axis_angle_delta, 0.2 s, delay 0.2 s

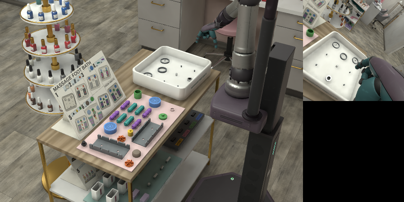R 364 -276 285, 0 0 -100, 100 0 0, 70, tips 15 -11 123, 15 104 124, 6 43 75, -10 40 66, -21 39 60. Base. Camera -449 1700 1474, 41 -69 -60, -86 -51 0

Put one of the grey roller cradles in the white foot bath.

position: 4.1 11.1 0.0; rotation: -0.52 -0.43 0.74 0.1; gripper: 7.1; thumb: 0.0 -0.1 0.0; index: 0.0 0.0 0.0; middle: 0.0 0.0 0.0; ring: 0.0 0.0 0.0; little: 0.0 0.0 0.0
base: 0.0 0.0 0.0
